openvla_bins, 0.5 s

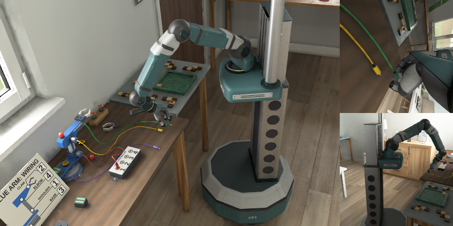R -7 60 1798, 46 85 23, 48 -46 74, 1, tips 18 35 106, 19 58 108, 6 44 64. Base. Camera 1896, -9 -79 -61

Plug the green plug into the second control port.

103 133 92 86 73 147 0 128 128 128 127 127 128 128 128 127 128 128 128
